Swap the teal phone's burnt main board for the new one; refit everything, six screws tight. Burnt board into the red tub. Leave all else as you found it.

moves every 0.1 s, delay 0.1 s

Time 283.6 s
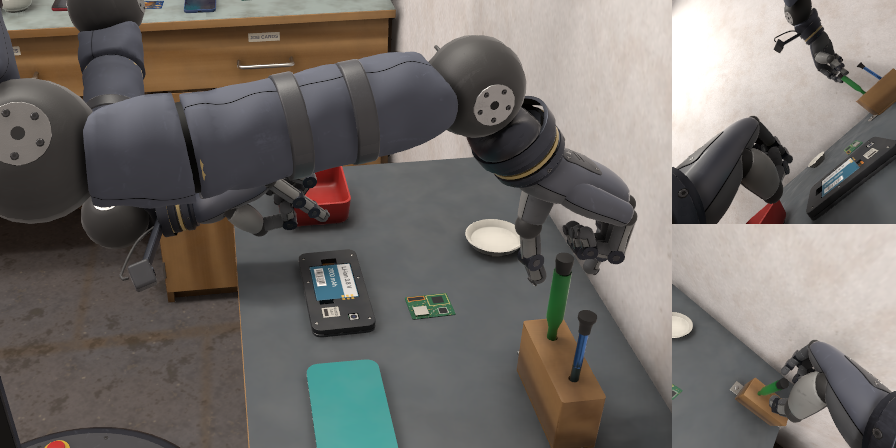C534 R553615406502600501597497524022t515521624i515572626m507544574r490540566l479539559e452570378 L498634456585549518449586507000t521456580i518452625m506457574r490460567l478461560e431597521

R500486500
hold
hold
hold
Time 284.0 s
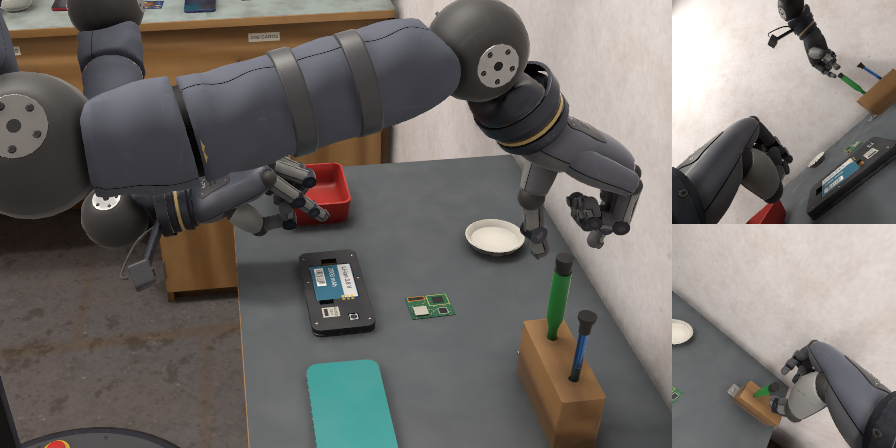C534 R553609406502600501597498524022t515521624i515572626m507544574r490540566l479539559e453569377 L498634456585549518449586507000t521456580i518452625m506457574r490460567l478461560e431597521

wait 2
Rt500497501i501505501m499500505
Rt500487502i502515502m499505523
Rt500476500i505525500m497528544
Rt500472498i506527497m498551545
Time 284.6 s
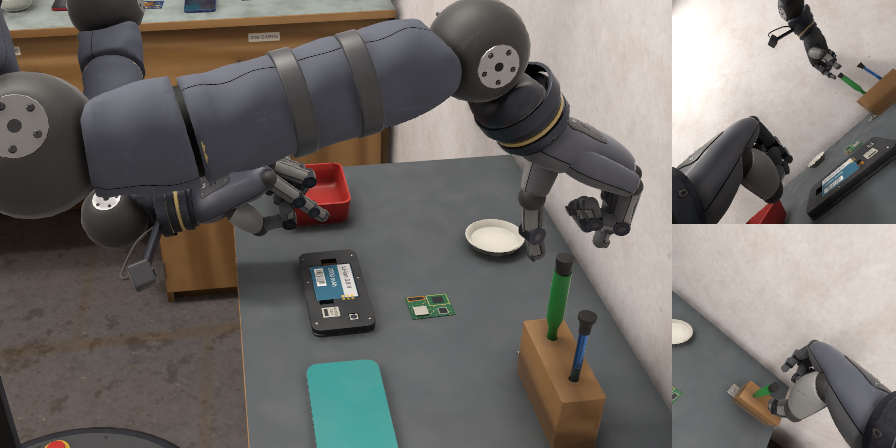C534 R553609406502600501597498524043t515509626i517587628m505548597r490540566l479539559e453569377 L498634456585549518449586507000t521456580i518452625m506457574r490460567l478461560e431597521

Rt500478497i507519497m498553528
Rm503536508
Rm503519500
hold
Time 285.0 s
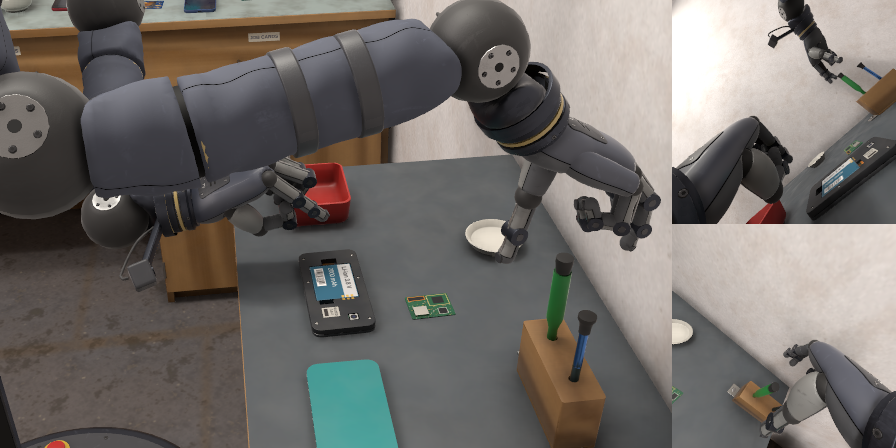C534 R553609406502600501597498524096t515488623i523606624m504600625r490540566l479539559e453569377 L498634456585549518449586507000t521456580i518452625m506457574r490460567l478461560e431597521

Rt500504501i500493501m501494500
Rt500512501i500485501m500488500
Rt500513501i500486501m500488500
Rt500513500i500489500m500488500
